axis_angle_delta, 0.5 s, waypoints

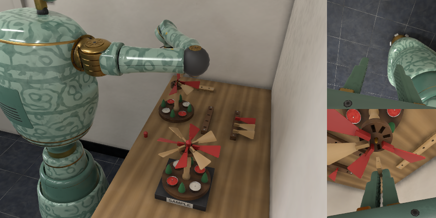R 461 -339 1022, 38 -19 -91, 42 91 -1, 6. L 125 379 799, 0 0 -100, 33 -95 0, 44. Base. Camera -535 -897 1631, 67 45 -59, 55 -83 0

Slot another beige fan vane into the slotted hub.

right position: 0.0 0.2 -1.0; rotation: 0.08 -0.06 1.00 0.3; gripper: 0.0
left position: 0.0 0.0 0.0
base: 0.0 0.0 0.0
